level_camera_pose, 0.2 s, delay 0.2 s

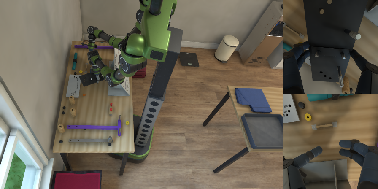R -252 1495 1457, -10 100 0, -2 0 100, 37, tips 0 -27 130, 12 26 131, -12 26 131. L -187 1525 1234, -12 98 17, 51 20 -84, 98, tips 0 57 145, 12 -58 147, -12 -58 147. Base. Camera 2446, 12 81 58, 99 -15 0
R437874614490600500498500600037t500500500i500500500m500500500 L453881558488598517551520416098t500500500i500500500m500500500 B500500500

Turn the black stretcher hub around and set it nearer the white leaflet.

R437874614490600500497500600037 L461887549496600504582506443083t500460496i500534499m500533499
